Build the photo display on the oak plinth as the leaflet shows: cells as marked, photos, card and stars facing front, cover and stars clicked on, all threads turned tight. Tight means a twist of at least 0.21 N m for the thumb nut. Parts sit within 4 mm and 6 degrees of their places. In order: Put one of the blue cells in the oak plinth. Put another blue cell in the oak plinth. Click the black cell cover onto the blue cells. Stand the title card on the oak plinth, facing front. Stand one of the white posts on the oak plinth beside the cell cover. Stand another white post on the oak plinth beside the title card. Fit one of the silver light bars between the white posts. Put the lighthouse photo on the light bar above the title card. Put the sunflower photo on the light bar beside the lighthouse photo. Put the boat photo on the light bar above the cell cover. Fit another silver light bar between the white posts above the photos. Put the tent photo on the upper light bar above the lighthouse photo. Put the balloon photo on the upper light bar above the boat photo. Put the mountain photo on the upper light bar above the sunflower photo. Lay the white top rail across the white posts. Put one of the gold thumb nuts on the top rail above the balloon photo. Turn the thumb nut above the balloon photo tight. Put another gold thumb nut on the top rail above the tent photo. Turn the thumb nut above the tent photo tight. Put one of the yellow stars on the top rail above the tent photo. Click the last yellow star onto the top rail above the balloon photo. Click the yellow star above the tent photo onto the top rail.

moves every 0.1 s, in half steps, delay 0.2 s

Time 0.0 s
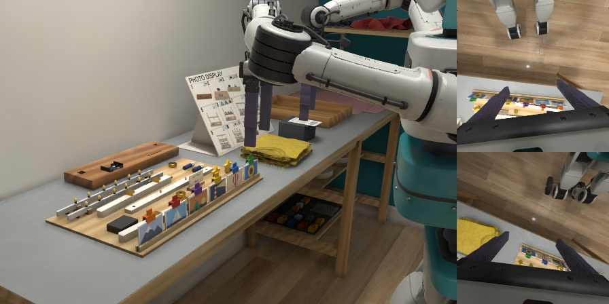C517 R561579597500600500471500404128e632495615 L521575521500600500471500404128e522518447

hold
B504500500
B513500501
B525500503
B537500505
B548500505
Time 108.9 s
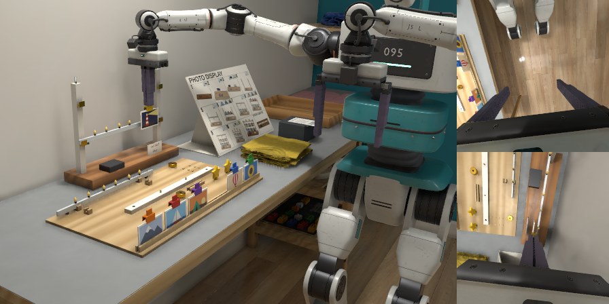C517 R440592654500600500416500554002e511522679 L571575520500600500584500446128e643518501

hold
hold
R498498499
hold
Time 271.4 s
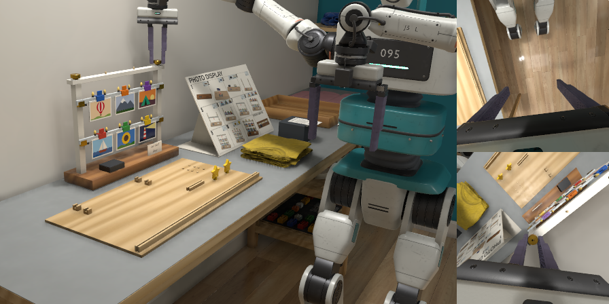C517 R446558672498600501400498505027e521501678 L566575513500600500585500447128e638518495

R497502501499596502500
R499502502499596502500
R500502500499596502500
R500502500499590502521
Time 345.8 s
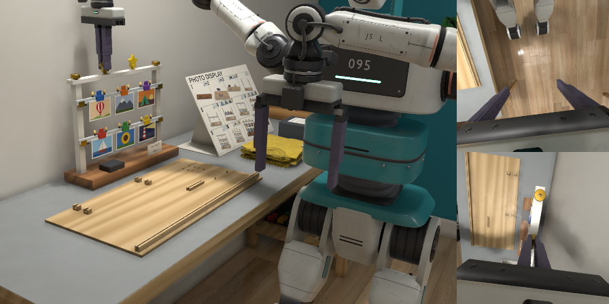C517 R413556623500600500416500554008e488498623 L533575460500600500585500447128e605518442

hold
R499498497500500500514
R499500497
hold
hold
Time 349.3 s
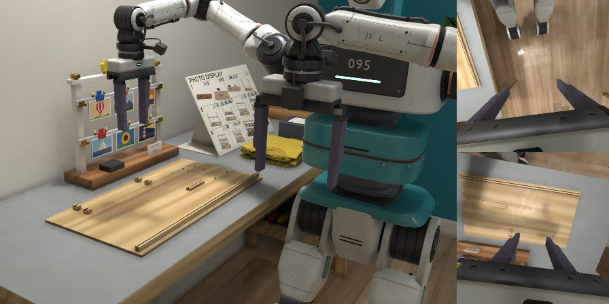C517 R444583564500600500447500415070e485506626 L533575460500600500585500447128e605518442

R495484525500516500460
R491472549500526500460
R489462570500536500460
R489456580500542500500
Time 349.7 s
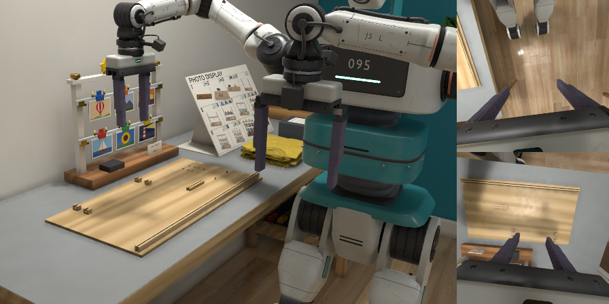C517 R442579570500600500437500422070e489504628 L533575460500600500585500447128e605518442

R487454583500544500500
R484454584502546501466
R486454585503546499500
R486454585501544498500
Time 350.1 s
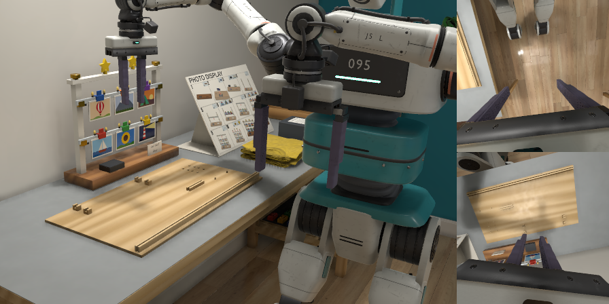C517 R440569588500600499415499447030e501498633 L533575460500600500585500447128e605518442

R486454585500544500500
R487454583502544501500
R487452583503546499500
R486454585501546498500
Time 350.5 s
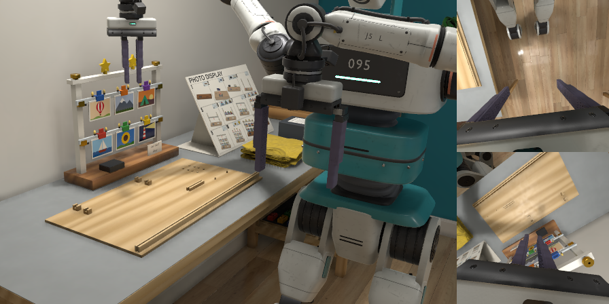C517 R437559607500600499402500479022e507494634 L533575460500600500585500447128e605518442

R486456585500544500500
R486456585502544501500
R486456585503544499500
R484460584503546499500
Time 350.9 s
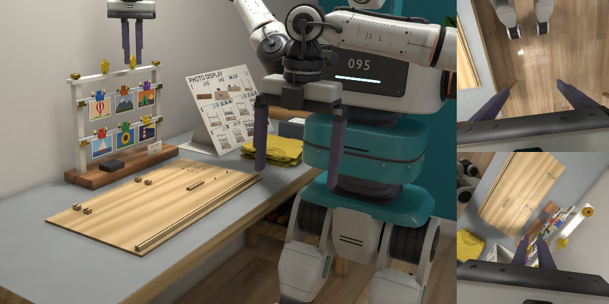C517 R434550624500600499400500510022e508492633 L533575460500600500585500447128e605518442

R486470582502544501500
R488486574502538501500
R491500559503532499500
R493508536503520499500
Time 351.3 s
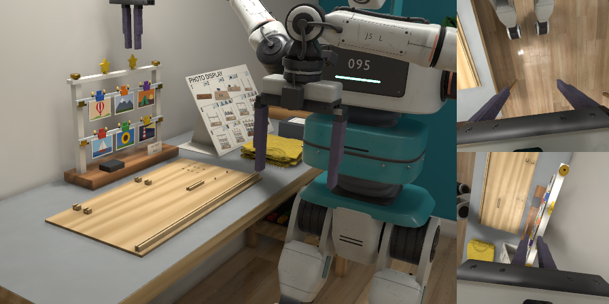C517 R431542642500600499410500543022e504492630 L533575460500600500585500447128e605518442

R496510517502508501500
R498508506502502501500
hold
hold
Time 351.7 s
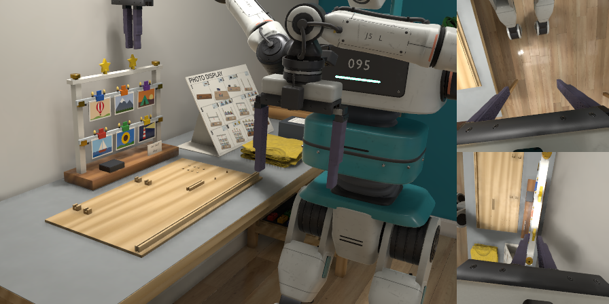C517 R430543649500600500416500554022e501494630 L533575460500600500585500447128e605518442

hold
R500506500
R498516499
R498530499
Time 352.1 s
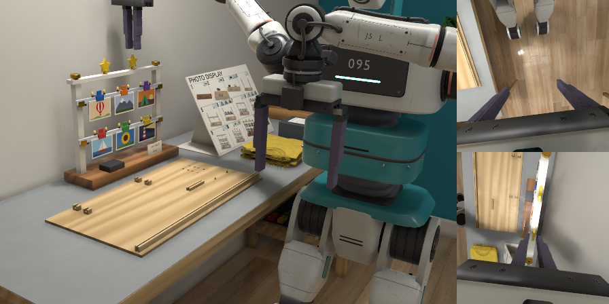C517 R430544649500600500416500554022e501494629 L533575460500600500585500447128e605518442

R497540498
R496540499
R497536501
R500524500
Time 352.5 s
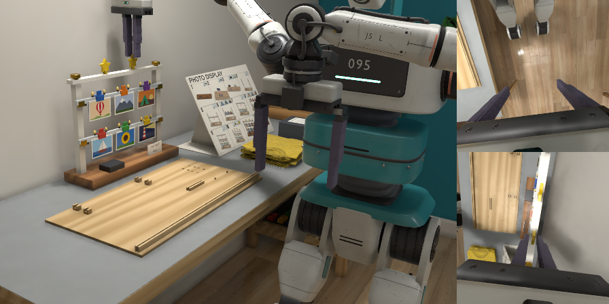C517 R430551649500600500416500554022e502495631 L533575460500600500585500447128e605518442

R500512500
R500504500
hold
R500500500500500500478
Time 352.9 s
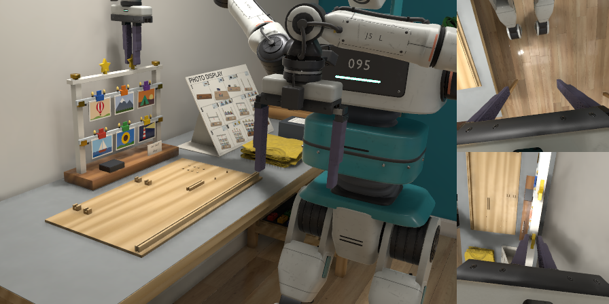C517 R429555649500600500416500554022e502497633 L533575460500600500585500447128e605518442

hold
hold
hold
hold
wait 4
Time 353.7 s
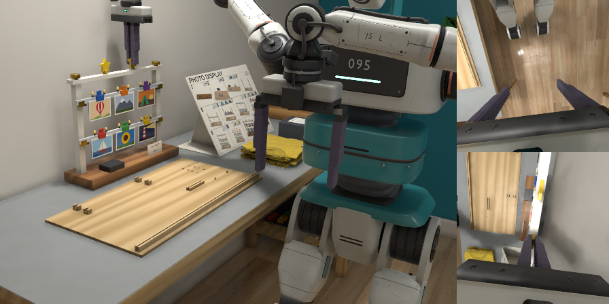C517 R429555649500600500416500554007e502497633 L533575460500600500585500447128e605518442

hold
R500508500
R500514500
R500520500
R499526502
R497526501
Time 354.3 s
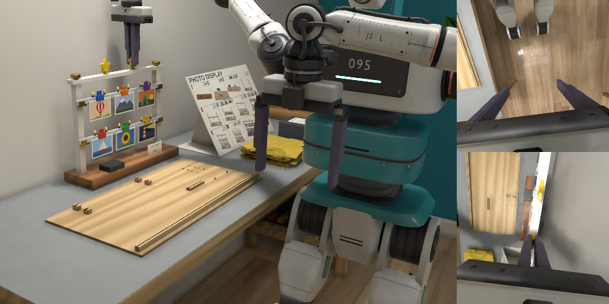C517 R430555649499600500416499554007e503497633 L534575460500600500585500447128e605518442

hold
R497518501
R497510501
R497502501
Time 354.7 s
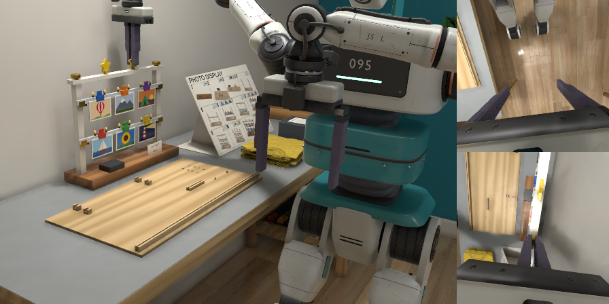C517 R430556649499600500416499554007e503497634 L534575460500600500585500447128e605518442

R500496500
R500494500
hold
hold
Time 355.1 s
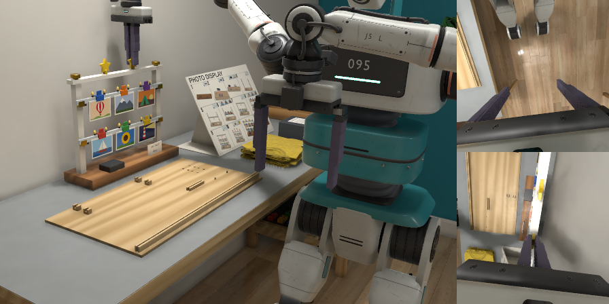C517 R429556649500600500416500554007e503497633 L533575460500600500585500447128e605518442

hold
R501498498500500500514
R501500498
hold
R500500500
hold
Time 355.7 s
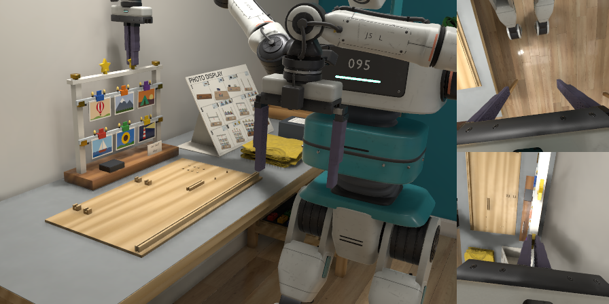C517 R429556649500600500416500554013e503497633 L533575460500600500585500447128e605518442

hold
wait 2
R500490500
R500476500
R501456496500498500500
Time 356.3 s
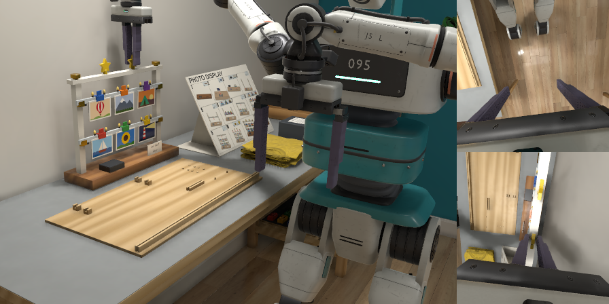C517 R429555649500600500416500554021e502497633 L533575460500600500585500447128e605518442

R502440489500494500540
R507442468500484500540
R510452446500472500540
R513472427501460498536
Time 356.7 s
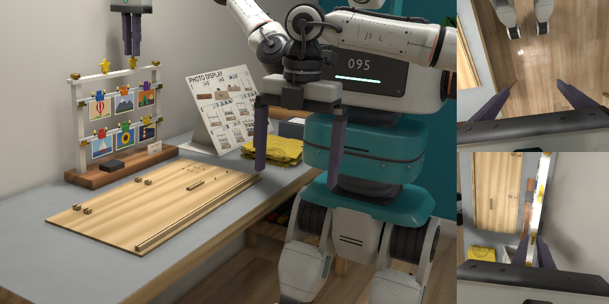C517 R429546648500600500415500552021e501494630 L533575460500600500585500447128e605518442

R514490415500454500500
R514510411498452499500
R515526414498452499500
R514544415498454499500
